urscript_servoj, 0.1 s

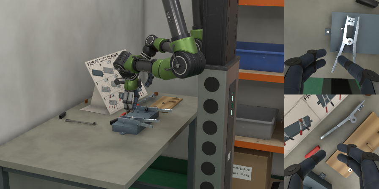R joints 28 -17 109 32 -79 99, 374 -332 921, 3 -16 -99, -67 -74 10, 22, tips 0 -20 145, 12 19 146, -12 18 146. L joints -21 -30 119 39 -76 104, 252 82 928, 0 0 -100, -3 -100 0, 22, tips 0 21 146, 12 -19 147, -12 -19 146. Torso joints 798. Base. Camera -558 1832 1549, 38 -88 -28, -92 -40 0
servoj([0.4866, -0.2939, 1.9109, 0.5605, -1.3733, 1.7212]) # right
rq_move(211) # right
set_thumb([0.000, -0.020, 0.145]) # right
set_index([0.012, 0.019, 0.146]) # right
set_middle([-0.012, 0.018, 0.146]) # right
servoj([-0.3682, -0.5271, 2.0726, 0.6769, -1.3306, 1.8157]) # left
rq_move(210) # left
set_thumb([0.000, 0.021, 0.146]) # left
set_index([0.012, -0.019, 0.147]) # left
set_middle([-0.012, -0.019, 0.146]) # left
set_torso([0.798])
set_base([0.000, 0.000, 0.0000])

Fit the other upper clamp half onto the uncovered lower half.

servoj([0.5232, -0.2577, 1.8858, 0.4801, -1.2080, 2.1482]) # right
set_middle([-0.012, 0.019, 0.146]) # right
set_index([0.012, -0.019, 0.146]) # left
set_middle([-0.012, -0.019, 0.147]) # left
set_base([0.000, 0.000, 0.0001])
